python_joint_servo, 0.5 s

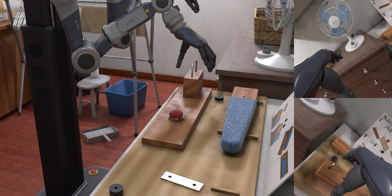R joints -50 20 19 101 -20 -85 21, 462 8 131, 0 1 -100, 100 10 0, 93, tips 15 -8 124, 21 97 127, 4 102 125, -13 102 122, -27 98 106. L joints 34 3 35 137 52 -103 -40, 323 358 243, 34 0 -94, -94 0 -34, 96, tips 15 12 123, 21 -106 124, 4 -106 125, -13 -107 122, -28 -104 102. Torso joints 640. Base. Camera 705 -1077 477, -33 86 -39, 93 36 -1
right.servo_j([-0.874, 0.349, 0.323, 1.763, -0.357, -1.485, 0.360])
right.gripper.move(0.093)
right.move_thumb(0.015, -0.008, 0.124)
right.move_index(0.021, 0.097, 0.127)
right.move_middle(0.004, 0.102, 0.125)
right.move_ring(-0.013, 0.102, 0.122)
right.move_little(-0.027, 0.098, 0.106)
left.servo_j([0.599, 0.051, 0.603, 2.386, 0.905, -1.803, -0.694])
left.gripper.move(0.096)
left.move_thumb(0.015, 0.012, 0.123)
left.move_index(0.021, -0.106, 0.124)
left.move_middle(0.004, -0.106, 0.125)
left.move_ring(-0.013, -0.107, 0.122)
left.move_little(-0.028, -0.104, 0.102)
torso.move(0.640)
base.move(0.000, 0.000, 0.000)

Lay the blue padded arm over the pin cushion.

right.servo_j([-0.677, 0.571, 0.406, 1.623, -0.328, -1.500, 0.106])
right.move_thumb(0.015, -0.009, 0.124)
right.move_index(0.021, 0.102, 0.125)
right.move_ring(-0.012, 0.102, 0.122)
right.move_little(-0.028, 0.101, 0.104)
left.servo_j([0.599, 0.049, 0.604, 2.386, 0.906, -1.802, -0.695])
